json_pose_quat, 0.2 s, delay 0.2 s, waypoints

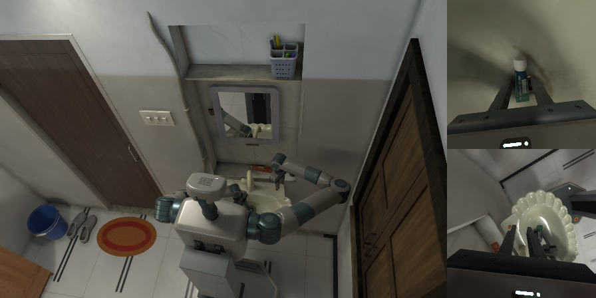R 516 -218 1037, 0 0 -100, -85 52 0, 29. L 460 9 702, -4 -19 -98, 97 -25 1, 50. Base. Camera -476 -379 2827, 54 25 -80, 24 -96 -14
{"right": {"position": [0.516, -0.218, 1.037], "rotation": [0.001, -0.490, 0.872, -0.002], "gripper": 0.029}, "left": {"position": [0.460, 0.009, 0.702], "rotation": [0.063, 0.786, 0.610, -0.074], "gripper": 0.050}, "base": [0.000, 0.000, 0.000]}

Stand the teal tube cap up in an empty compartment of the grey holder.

{"right": {"position": [0.517, -0.218, 1.038], "rotation": [0.000, -0.488, 0.873, -0.002]}, "left": {"position": [0.460, 0.010, 0.702], "gripper": 0.042}}
